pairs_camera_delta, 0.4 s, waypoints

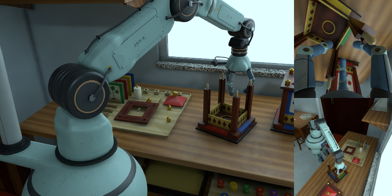R 362 -35 1165, 7 89 45, 66 -37 65, 54, tips 0 -35 146, 30 18 146, -31 17 146. Base. Camera 660, -6 -89 -45

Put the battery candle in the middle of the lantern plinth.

position x=-34 y=-88 z=-24 rotation rx=-0.1 ry=-3.5 rz=-1.5 grip=+1 thumb thumb_x=+0 thumb_y=+0 thumb_z=+1 index index_x=+0 index_y=+0 index_z=+0 middle middle_x=+0 middle_y=+0 middle_z=+0 | base forward=+0 left=+0 turn_left=+0.0
